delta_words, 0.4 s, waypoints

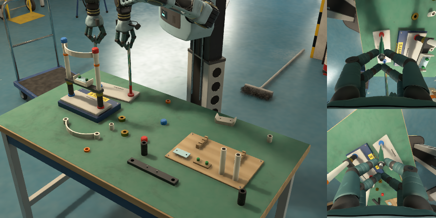R -334 761 1885, 0 100 0, 88 0 47, 8, tips 18 -12 130, 19 11 130, -19 5 128, -19 -6 128. L -182 761 1819, 0 100 0, -58 0 -82, 8, tips 18 12 130, 19 -12 130, -19 -6 127, -19 5 127. Base. Camera 1787, 0 52 85, 100 0 0

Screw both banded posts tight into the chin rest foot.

R left 18 away 1 cw 59 close 8t500514494i500479489m500485492r500516492 L right 17 away 8 cw 58 close 8t500488495i500519491m500512495r500489495 B500500500
